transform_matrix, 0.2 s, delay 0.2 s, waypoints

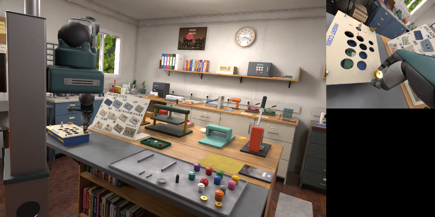R 220 407 79, 0 1 -100, 40 92 1, 16, tips 17 26 124, 16 72 126, 6 43 74. Base. Camera -138 -836 452, 58 80 -16, 82 -57 9
matrix: -0.916 0.400 0.002 0.220 0.400 0.916 0.005 0.407 0.000 0.006 -1.000 0.079; gripper: 0.016; thumb: 0.017 0.026 0.124; index: 0.016 0.072 0.126; middle: 0.006 0.043 0.074
base: 0.000 0.000 0.000

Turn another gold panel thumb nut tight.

matrix: -0.915 0.403 0.001 0.242 0.403 0.915 -0.002 0.423 -0.002 -0.001 -1.000 0.079; thumb: 0.016 0.025 0.124; index: 0.015 0.069 0.125; middle: 0.006 0.044 0.074
base: 0.000 0.000 -0.001
